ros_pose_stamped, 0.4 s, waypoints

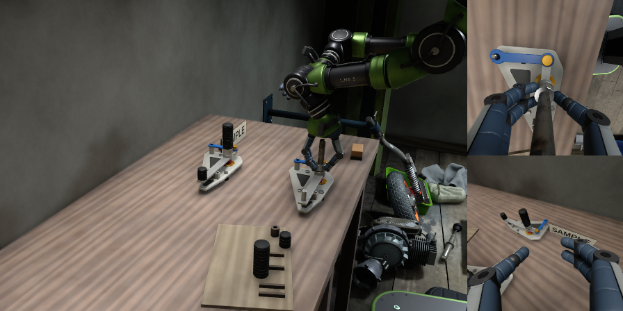R 578 -133 211, 75 33 -57, 40 -91 0, 49, tips 0 -34 145, 12 33 146, -12 33 146. L 450 66 72, 0 -1 -100, -99 16 -1, 19, tips 0 19 144, 12 -19 147, -12 -15 146. Base. Camera 397 1188 596, 24 -88 -41, -97 -26 0
right_pose: {position: {x: 0.5779, y: -0.1333, z: 0.2113}, orientation: {x: -0.868, y: -0.183, z: -0.451, w: 0.095}}
right_gripper: {position: 0.0493}
right_thumb: {thumb_x: 0.0000, thumb_y: -0.0338, thumb_z: 0.1451}
right_index: {index_x: 0.0115, index_y: 0.0325, index_z: 0.1465}
right_middle: {middle_x: -0.0115, middle_y: 0.0328, middle_z: 0.1463}
left_pose: {position: {x: 0.4500, y: 0.0661, z: 0.0724}, orientation: {x: 0.647, y: -0.763, z: 0.004, w: 0.000}}
left_gripper: {position: 0.0193}
left_thumb: {thumb_x: 0.0000, thumb_y: 0.0194, thumb_z: 0.1442}
left_index: {index_x: 0.0115, index_y: -0.0194, index_z: 0.1471}
left_middle: {middle_x: -0.0115, middle_y: -0.0146, middle_z: 0.1464}
base: {forward: 0.0000, left: 0.0000, turn_left: 0.000}

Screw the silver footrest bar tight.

right_pose: {position: {x: 0.5771, y: -0.1346, z: 0.2116}, orientation: {x: -0.868, y: -0.188, z: -0.451, w: 0.093}}
right_gripper: {position: 0.0491}
right_thumb: {thumb_x: 0.0000, thumb_y: -0.0343, thumb_z: 0.1450}
right_index: {index_x: 0.0115, index_y: 0.0328, index_z: 0.1465}
right_middle: {middle_x: -0.0115, middle_y: 0.0331, middle_z: 0.1462}
left_pose: {position: {x: 0.4499, y: 0.0642, z: 0.0736}, orientation: {x: 0.169, y: -0.986, z: 0.001, w: 0.002}}
left_gripper: {position: 0.0046}
left_thumb: {thumb_x: 0.0000, thumb_y: 0.0064, thumb_z: 0.1393}
left_index: {index_x: 0.0115, index_y: -0.0034, index_z: 0.1416}
left_middle: {middle_x: -0.0115, middle_y: -0.0028, middle_z: 0.1419}
base: {forward: 0.0000, left: -0.0003, turn_left: 0.000}
